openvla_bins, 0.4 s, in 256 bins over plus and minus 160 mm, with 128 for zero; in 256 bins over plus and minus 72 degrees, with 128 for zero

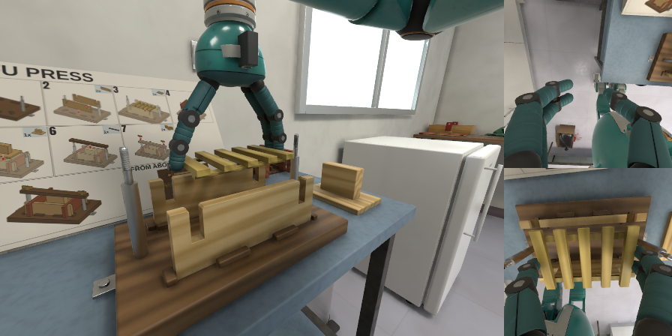R -24 -22 270, 1 96 28, 82 -16 54, 126, tips 0 -79 143, 12 71 146, -12 71 145. L -358 -87 -39, 0 97 26, 81 -15 57, 44, tips 0 31 146, 12 -30 147, -12 -30 147. Base. Head -36 15. Camera 179, 0 -97 -26

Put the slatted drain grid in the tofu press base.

129 134 130 128 128 128 239 128 128 128 128 129 127 128 128 128 128 128 128 128 128 128 90 128 128 128 128 128 128 128 128 128 128 128 128 128 128
